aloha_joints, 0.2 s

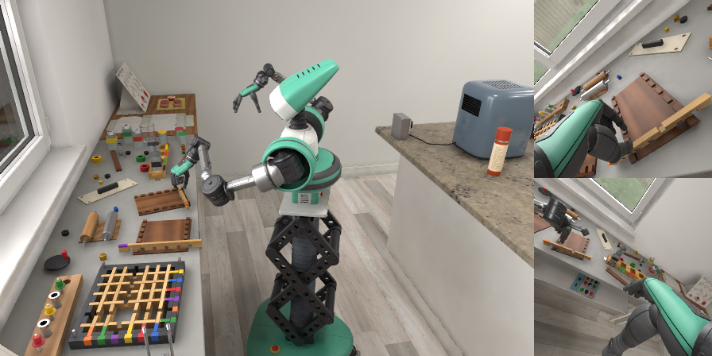R joints 108 106 -65 123 -77 88 -169, 319 -398 332, 1 1 -100, 99 17 1, 96, tips 15 -12 123, 21 106 124, 4 106 125, -13 107 122, -28 104 102. L joints 66 6 -66 81 21 -107 87, 542 -12 83, 0 2 -100, -84 -54 -1, 9, tips 15 -30 125, 16 -64 126, 7 -43 74, -10 -40 66, -21 -40 59. Torso joints 342. Base. Camera -175 1567 962, 18 -88 -44, -98 -20 -1
[1.149, 0.100, -1.156, 1.410, 0.364, -1.866, 1.519, 0.09, 0.015, -0.030, 0.125, 0.016, -0.064, 0.126, 0.007, -0.043, 0.074, -0.010, -0.040, 0.066, -0.021, -0.040, 0.059, 1.885, 1.852, -1.137, 2.155, -1.343, 1.543, -2.953, 1.00, 0.015, -0.012, 0.123, 0.021, 0.106, 0.124, 0.004, 0.106, 0.125, -0.013, 0.107, 0.122, -0.028, 0.104, 0.102, 0.342, 0.000, 0.000, 0.000]

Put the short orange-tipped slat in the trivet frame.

[1.169, -0.018, -1.188, 1.234, 0.351, -1.797, 1.553, 0.09, 0.015, -0.030, 0.125, 0.016, -0.064, 0.126, 0.007, -0.043, 0.074, -0.010, -0.040, 0.065, -0.022, -0.040, 0.059, 1.886, 1.850, -1.136, 2.157, -1.343, 1.544, -2.948, 1.00, 0.015, -0.012, 0.123, 0.021, 0.106, 0.124, 0.004, 0.106, 0.125, -0.013, 0.107, 0.122, -0.028, 0.104, 0.102, 0.342, 0.000, 0.000, 0.000]
